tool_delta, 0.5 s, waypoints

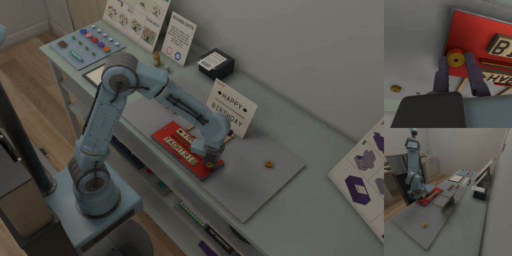R 75 1039 774, 1 100 0, -93 1 38, 24. Camera 1087, 0 74 67, 100 0 0

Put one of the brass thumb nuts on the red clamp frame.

R512506500500500624490
